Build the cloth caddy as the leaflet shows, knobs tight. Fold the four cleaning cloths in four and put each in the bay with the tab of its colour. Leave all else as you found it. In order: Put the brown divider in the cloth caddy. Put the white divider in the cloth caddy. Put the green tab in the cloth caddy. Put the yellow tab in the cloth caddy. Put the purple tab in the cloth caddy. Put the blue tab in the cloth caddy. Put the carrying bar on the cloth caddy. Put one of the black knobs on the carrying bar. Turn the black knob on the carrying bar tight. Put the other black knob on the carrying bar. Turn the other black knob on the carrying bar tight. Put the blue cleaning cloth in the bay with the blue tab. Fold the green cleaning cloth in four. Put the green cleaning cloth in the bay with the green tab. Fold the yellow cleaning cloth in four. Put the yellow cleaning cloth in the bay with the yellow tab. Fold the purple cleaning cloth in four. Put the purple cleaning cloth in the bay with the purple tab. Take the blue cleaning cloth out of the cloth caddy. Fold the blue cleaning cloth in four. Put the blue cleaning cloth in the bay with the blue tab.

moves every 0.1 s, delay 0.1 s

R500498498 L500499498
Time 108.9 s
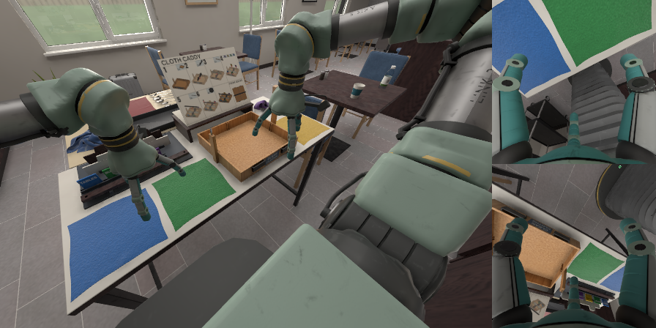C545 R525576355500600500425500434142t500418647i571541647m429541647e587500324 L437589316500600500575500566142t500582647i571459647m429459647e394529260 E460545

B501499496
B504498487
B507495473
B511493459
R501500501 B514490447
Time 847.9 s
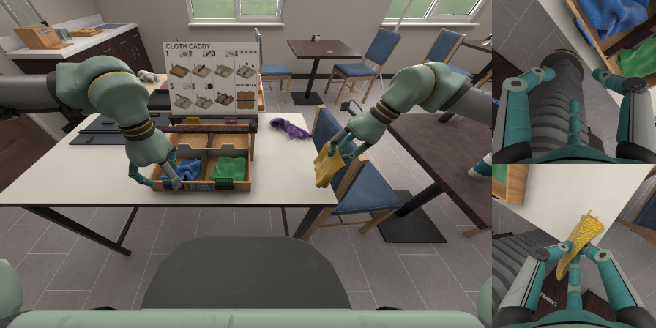C548 R568592347464593503593536492000t500490648i504505647m494505648e629541285 L444588320500600500516500599065t500541647i536479646m465480647e379526295 E500548

R479475510500498496500 L485497494500503500500
R480476510 L485497494500503500500m501501500
R480476509500499496500 L485497494500503500500t500499500i499501500m501500500
R480476509500499497500 L485497494500503500500
R480475509500499496500 L486497494500503500500
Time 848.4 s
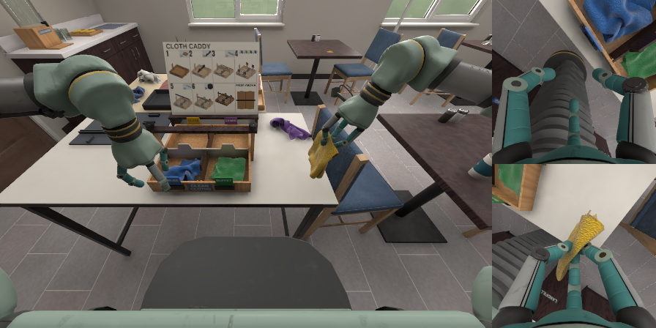C548 R561583351468595502594532494000t500490648i504505647m494505648e623535292 L438588318500600500520500598064t500540647i535480646m466480647e374526290 E500548

R479475510500499497500 L486497494500503500500m501501500
R480476510500499496500 L485497494500503500500i499500500m500501500
R480476510500498497500 L485497494500503500500
R480476510500498496500 L485497494500503500500
R479476510 L486497494500503500500m501500500
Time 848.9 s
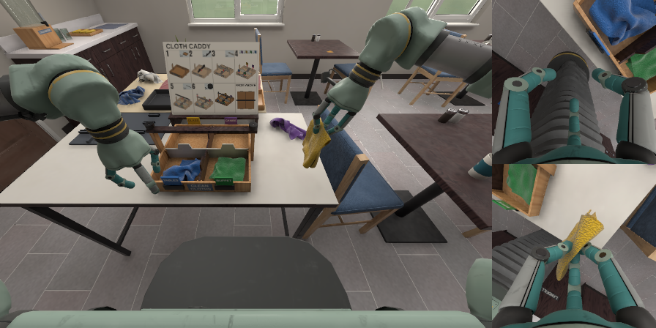C548 R553574355473596502596527496000t500490648i504505647m494505648e613527300 L432587316500600500524500597063t500540647i534480646m466481647e370527284 E500548

R478477509500499497500 L486497494500503500500t500499500
R478478509500499497500 L486497494500503500500
R477479509 L486497494500503500500
R475481509500499498500 L485497494500503500500m501501500
R474483509500499499500 L485497494500503500500i499501500m500500499
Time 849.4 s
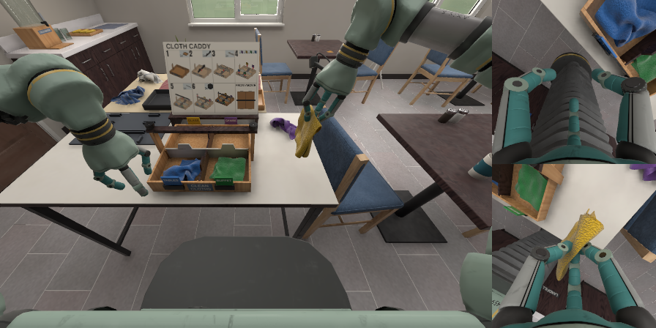C548 R545566359476597501597524497000t500490648i504505647m494505648e604521305 L427586314500600499528500596062t500539647i534480646m467481647e366529278 E500548

R474483509500499499500 L486497494500503500500m499500500
R474484509500498499500 L486497494500503500500m499500500
R474484509 L487497494m501500500
R474485509500499499500 L488497495501502500500t500499500m501500500
R474484509501499499500 L489497495501502500500
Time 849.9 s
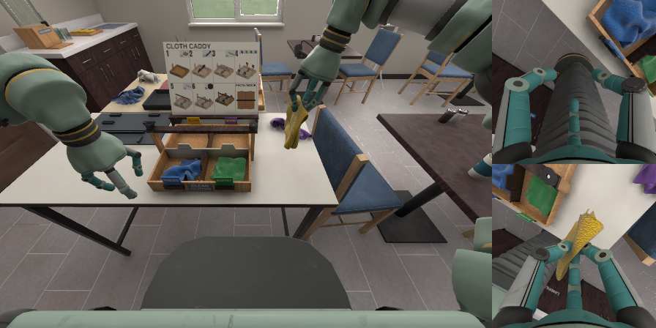C548 R535560363478597500597522499000t500490648i504505647m494505648e593516310 L421586313501600500531500595061t500539647i533481646m467481646e363530273 E500548

R476485508 L491497496
R478486507501499499500 L492497496500502501500
R482488506500499499500 L494498497
R486491504 L496498497
R492494502 L498498498500501500500
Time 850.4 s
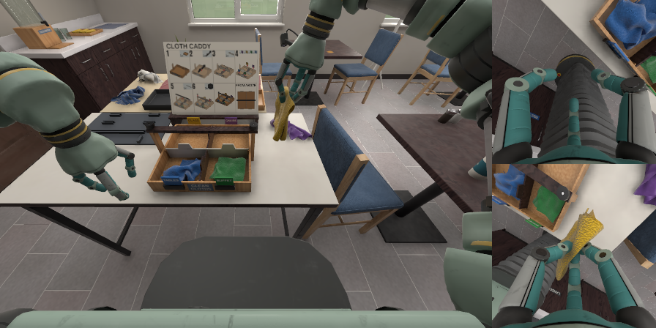C548 R527556367479598500598521500000t500490648i504505647m494505648e583513313 L418585312500600500534500594060t500538647i533481646m467481646e362531270 E500548

R496496500 L500498498
hold
hold
hold
hold
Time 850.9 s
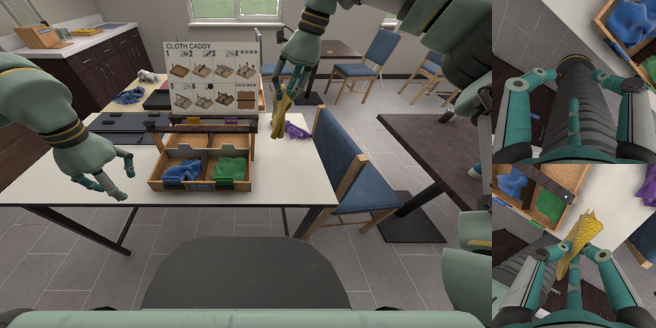C548 R525555367479598500598521500000t500490648i504505647m494505648e582512313 L418585311500600500534500594060t500538647i533481646m467481646e362531269 E500548

hold
hold
R503500498 L503499499
hold
hold
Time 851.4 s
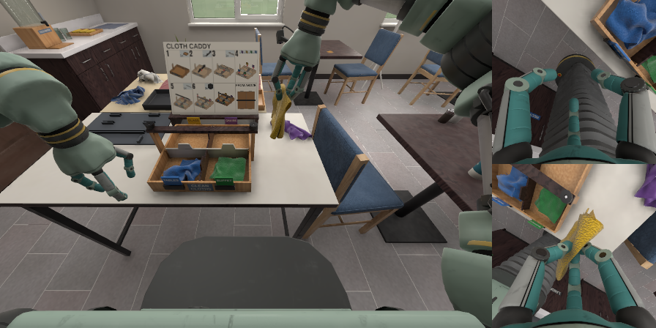C548 R525555367479598500598521500000t500490648i504505647m494505648e582512313 L418585311500600500534500594060t500538647i533481646m467481646e362531270 E500548

hold
hold
L501498499
hold
hold
